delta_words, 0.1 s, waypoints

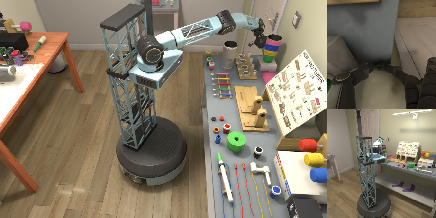R 804 1109 1724, 46 88 -8, 16 0 99, 24, tips 0 -31 174, 30 121 161, 0 16 174, -30 120 161. Base. Camera 1132, -2 70 71, 100 3 0

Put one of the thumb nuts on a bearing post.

R left 1 down 2 away 1 tipaway 0 open 19t500500502i500503497m500520506r500505496
